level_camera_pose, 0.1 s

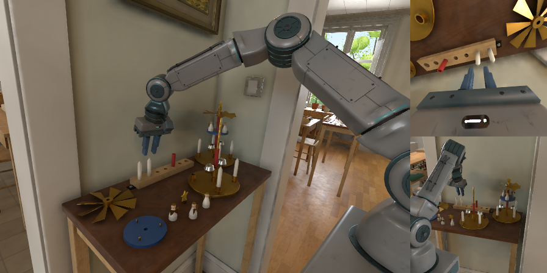R -167 253 655, -19 96 20, -74 0 -68, 23. Base. Camera 369, 3 27 96, 100 -9 0
R458563414481596520426500432023 B500500500

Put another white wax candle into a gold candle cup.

R458565414
